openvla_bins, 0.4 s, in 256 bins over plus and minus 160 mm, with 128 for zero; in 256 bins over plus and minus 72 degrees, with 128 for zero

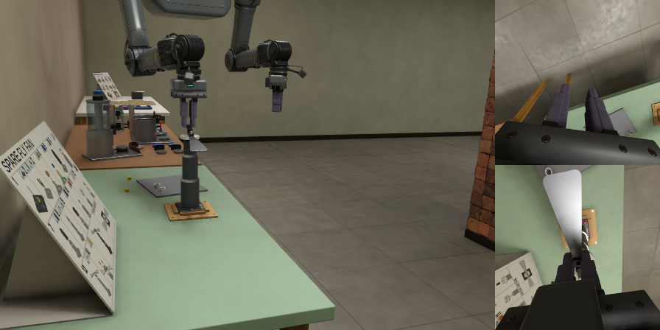R -171 -122 1251, -4 96 26, 95 -5 32, 14. L 111 -213 1627, -3 97 23, -25 22 -94, 27. Base. Camera 438, 3 -97 -23

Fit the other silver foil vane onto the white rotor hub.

128 140 131 128 128 128 1 128 128 128 128 128 128 72 128 128 128
